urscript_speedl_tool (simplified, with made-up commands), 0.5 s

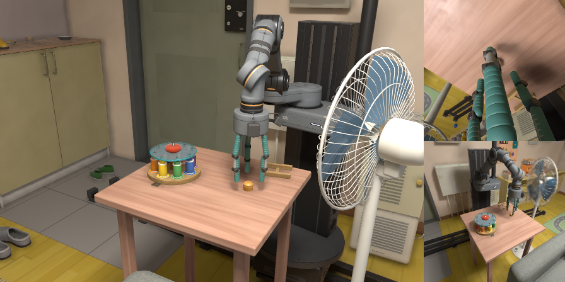R 111 498 1014, 0 100 0, -87 0 49, 69. Base. Camera 550, 0 36 93, 100 0 0

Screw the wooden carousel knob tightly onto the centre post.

speedl(in_tool([-0.002, 0.002, 0.058, 0.00, 0.00, 0.00]), a=5)
rq_move(163)
set_base([0.000, 0.000, 0.000])
